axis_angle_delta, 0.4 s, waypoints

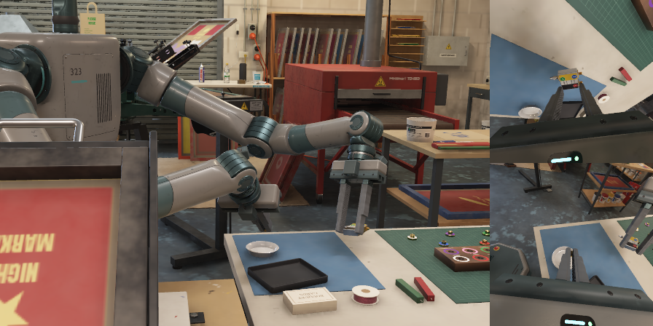R 586 60 77, -5 75 -66, 98 15 10, 5. L 765 154 70, 3 -48 -88, 96 -25 16, 40. Camera 1078 -1106 502, -42 88 -21, 90 43 2

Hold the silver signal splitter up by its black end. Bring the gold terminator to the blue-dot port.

right position: 6.3 0.7 5.0; rotation: -0.64 -0.77 -0.06 20.2; gripper: 0.0
left position: -2.0 -0.4 2.0; rotation: 0.06 -0.64 -0.77 32.6; gripper: 0.1
